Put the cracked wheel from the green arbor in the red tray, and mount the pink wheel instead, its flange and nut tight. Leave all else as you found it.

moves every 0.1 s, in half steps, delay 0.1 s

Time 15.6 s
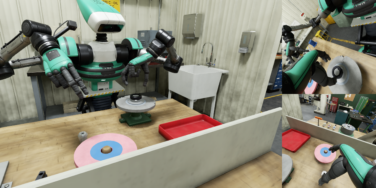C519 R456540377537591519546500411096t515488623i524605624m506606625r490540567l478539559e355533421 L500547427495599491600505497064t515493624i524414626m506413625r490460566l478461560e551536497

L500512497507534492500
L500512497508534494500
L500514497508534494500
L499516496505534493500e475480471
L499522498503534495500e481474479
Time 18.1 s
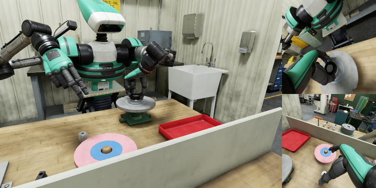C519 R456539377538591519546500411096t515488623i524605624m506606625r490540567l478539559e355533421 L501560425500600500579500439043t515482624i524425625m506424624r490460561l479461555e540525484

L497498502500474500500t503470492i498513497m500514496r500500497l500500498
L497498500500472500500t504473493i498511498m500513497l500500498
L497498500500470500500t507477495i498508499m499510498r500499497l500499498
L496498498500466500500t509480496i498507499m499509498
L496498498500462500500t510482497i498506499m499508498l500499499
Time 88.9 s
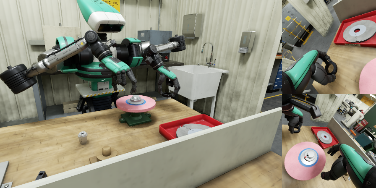C519 R484550408511599508585494447068t515505625i523588626m506588625r490540566l478539559e380540410 L537561447499600500401500517044t515483624i524425625m506424625r490459557l478459552e560505519

R444494442513528490500 L428464460502478499500e440432420
R443494443514528489500 L420474456502480499500t502480496i499509498m500510497r499498499e425424424
R442494442514528489500 L420484456500484500500e420432433
R442492442513530490500 L424490458500488500500e419446442
R444492442513530490500 L432498462e427466448
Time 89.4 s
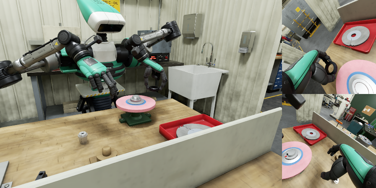C519 R470548392524596516567495426068t515505625i523588626m506588625r490540566l478539559e363537417 L517553435500600500400500499044t515483625i524425625m506424625r490457556l478458551e540488499

R447494445513528490500 L437504465498498501500t501479495i498510498m500511497e440488453
R451494450511524491500 L443508469t501478495
R457494458509520493500 L451508473
R470496468508516494500 L465504481500500500500i499511498
R482498481505510496500 L480502490
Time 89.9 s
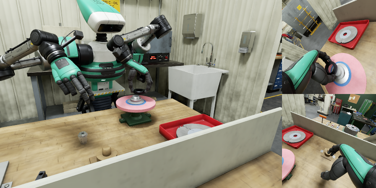C519 R457546378536591519548499412068t515505625i523588626m506588625r490540566l478539559e354534422 L502555426500600500400500497044t515483624i524425625m506424625r490457556l478458551e528488488

R492496493 L492500496
hold
hold
R500500500
hold
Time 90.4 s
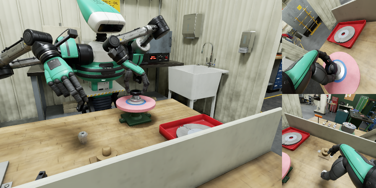C519 R456546376538591519546500411068t515505625i523588626m506588625r490540566l478539559e354533423 L500555425500600500400500497044t515483624i524425625m507424625r490457556l478458551e527488487

L500500500
L502502499
L502506499
L503508500
L503510500
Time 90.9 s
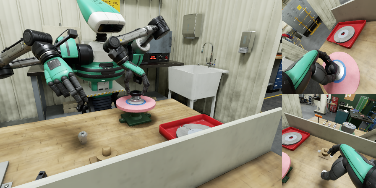C519 R456546376538591519546500411068t515505625i523588626m506588625r490540566l478539559e354533423 L501556425500600500400500497044t515483624i524425625m507424625r490457556l478458551e527489487

L500512500
L498510501
L500506500
L501502502
hold
hold
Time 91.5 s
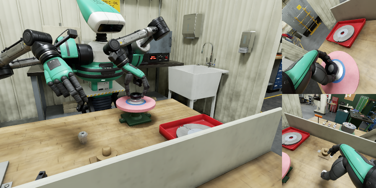C519 R456546376538591519546500411068t515505625i523588626m506588625r490540566l478539559e354533423 L500558425500600500400500497043t516483624i524425625m507424625r490457556l478458551e527489486

L501502502500544500500e521486524
L501502502500590500500
L502502503500606500500t502477495
L502502503500608500500m500511497e575508566
L501502502500608500500
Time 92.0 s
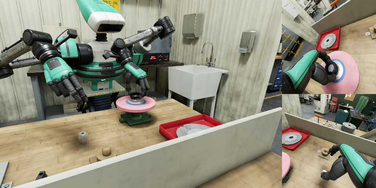C519 R456546377538591519546500411068t515505625i523588626m506588625r490540566l478539559e354533423 L501559425500600501423500563043t517483624i524425625m506424625r490457556l478458551e540488498

L501502502498608501500e572528573
L501502502498608501500
L501500504498608501500e556544562
L502500503498600501500
L501500502498594501500
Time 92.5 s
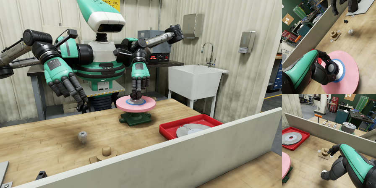C519 R456546376538591519546500411068t515505625i523588626m506588625r490540566l478539559e354533423 L501559425501600501510499600043t517482624i524424625m506424625r490457556l478458551e555498515

L501500502498590501500
L500500500498586501500e521584491
L501500502498588501500t499478495i498513498m500513497
L503502500500596503500
L500502500501604502500
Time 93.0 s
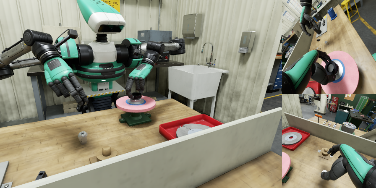C519 R456546376538591519546500411068t515505625i523588626m506588625r490540566l478539559e354534423 L501559425501600500581499558043t516482624i524424625m506423625r490457556l478458551e559516511

L501502502501606502500
L501502502500606500500e454522425
L500502500500608500500
L500502500500598500500e439494428
L500498500501558502500t501479496i498512498m500513497
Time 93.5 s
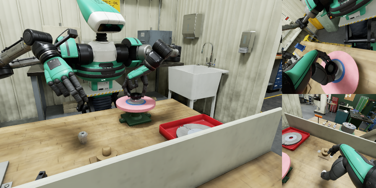C519 R456546376538591519546500411068t515505625i523588626m506588625r490540566l478539559e354533423 L501559425500600499594500466043t515482624i524424625m506424625r490457556l478458551e547521491

L500496500502520499500
L501494502
L501492502
hold
hold
Lt501481496i499510498m500511497
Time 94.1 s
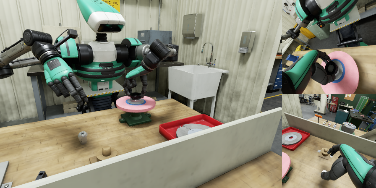C519 R456546376538591519546500411068t515505625i523588626m506588625r490540566l478539559e354533423 L501558425500600500591500458044t515482624i523424626m506423626r490457556l478458551e545520489

L501498502t500491499i500505500m500505499
L503502500t500501500i500499500m500501500
L509502498m500499500
R501500502 L514502499t500502500i499499500m500499500
L524502514t500503500i500499500m500499500
L536502530t500504500i500499500m500499500
L552502528t500508500i500494500m501497499r500501502l500500502e529498533
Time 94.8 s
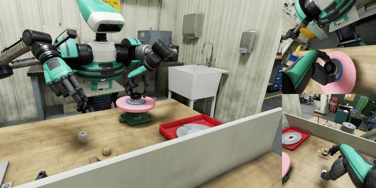C519 R455546376538591519546500411068t515505625i523588626m506588625r490540566l478539559e354533423 L504558428500600499590500457054t515486624i523420626m506414627r490457556l478458551e548521492

L561504510t500506500i500495499m501500498r500502506l501502505e515494516
L556504481m500503498r500501505l500501503
L541502458m499506499r500501503l501502505
L512502445m498507499r500502503
L489502440m496507499r500502504
